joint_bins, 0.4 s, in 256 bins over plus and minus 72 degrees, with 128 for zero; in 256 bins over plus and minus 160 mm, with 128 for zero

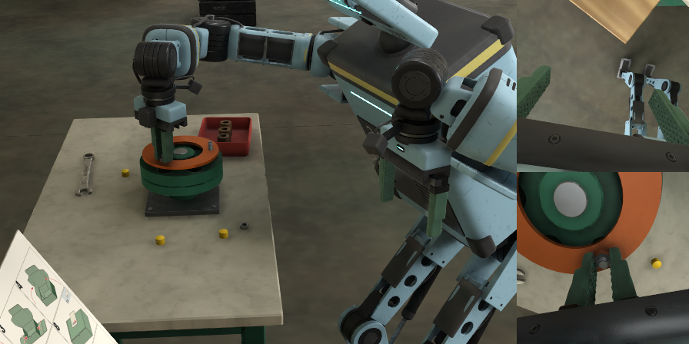R joints 127 38 -86 91 96 -98 -149, 550 -207 136, 0 0 -100, -38 92 0, 16. L joints 153 78 -89 118 -66 115 -134, 361 393 250, 0 0 -100, 0 -100 0, 110. Torso joints 377. Base. Camera 993 1224 817, -38 -82 -44, -90 43 -2

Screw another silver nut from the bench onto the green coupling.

130 128 126 128 130 129 169 18 129 128 129 128 129 129 128 255 126 128 128 128
